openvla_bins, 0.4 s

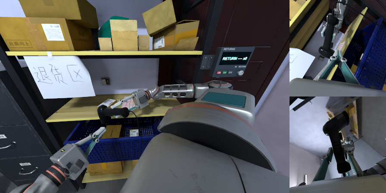R -144 73 495, -78 39 -48, 31 92 25, 39. L -207 165 465, 35 -42 84, 32 90 31, 0. Camera 434, 0 -89 -45

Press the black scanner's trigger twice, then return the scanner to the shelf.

164 114 166 171 160 112 52 111 147 90 128 129 128 112
